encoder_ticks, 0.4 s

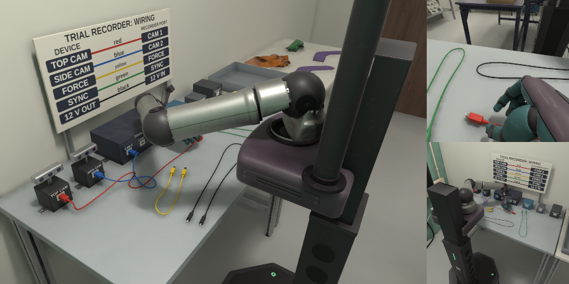R joints -33 105 -79 70 -126 -90 -19, 486 -165 842, -1 -59 -81, -100 3 -1, 11, tips 15 29 125, 15 65 126, 6 44 74, -10 41 65, -22 39 60. Torso joints 773. Base. Camera -123 731 1502, 42 -73 -54, -85 -52 3
1675,3248,1149,2847,612,1026,1828,11,15,29,125,15,65,126,6,44,74,-10,41,65,-22,39,60,773,0,0,2048

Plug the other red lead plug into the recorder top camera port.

1693,3253,1148,2841,611,1036,1820,10,15,29,125,15,65,126,6,44,74,-10,41,66,-21,39,59,773,0,0,2048
